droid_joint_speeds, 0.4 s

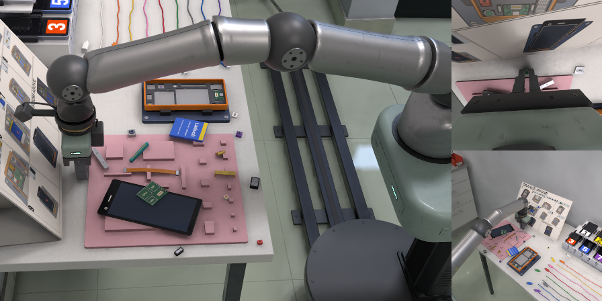R joints -7 67 1 36 -1 77 6, 759 86 9, 0 0 -100, 1 -100 0, 9. Torso joints 414. Camera 645 898 918, -13 -68 -72, -99 10 8

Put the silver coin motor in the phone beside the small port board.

[0.06, -0.31, 0.06, 0.36, -0.05, -0.05, -0.41, 0.94, 0.000]
